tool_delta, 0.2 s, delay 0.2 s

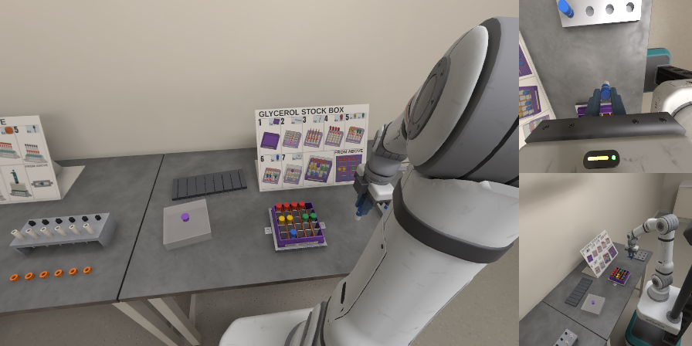R 293 508 401, 1 100 -1, 11 -1 -99, 18. Base. Camera 1439, 0 68 73, 100 0 0

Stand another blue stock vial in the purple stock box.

R396510499500499500495
